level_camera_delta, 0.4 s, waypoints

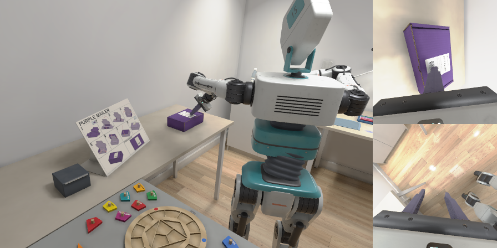R 528 555 1401, 0 98 21, 2 21 -98, 66. L 66 642 1661, -50 77 40, -61 -64 46, 0. Base. Camera 734, 2 40 92, 100 -4 0

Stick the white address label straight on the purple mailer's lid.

R500500500 L496498503501500500500 B500500500
